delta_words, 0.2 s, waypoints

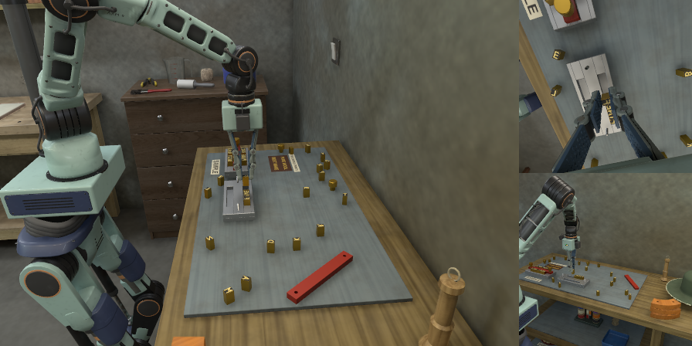R -51 426 886, 0 100 0, 100 0 7, 15. Base. Camera 517, -1 44 90, 100 3 0

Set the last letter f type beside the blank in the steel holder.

R down 17 near 1 cw 1 close 6 B500500500
